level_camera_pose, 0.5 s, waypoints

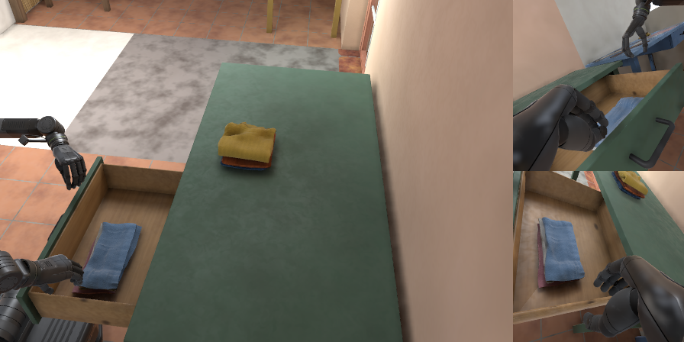R -497 1035 664, -7 100 6, 67 0 74, 43, tips 15 18 125, 21 76 125, 4 75 125, -12 75 122, -27 78 110. L -602 1068 1060, 16 82 -56, -67 50 55, 0, tips 15 -44 123, 22 -54 126, 4 -50 125, -13 -51 122, -27 -53 109. Base. Camera 1878, 1 68 73, 100 -2 0
R376759416493600506567500574043t500500500i500500500m500500500r500500500l500500500 L350767515516582444433550555000t500500500i500500500m500500500r500500500l500500500 B500500500

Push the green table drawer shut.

R376759416493600506567500574042l500500499 L341779519556566449437573526000t500498500i500502499r500499500
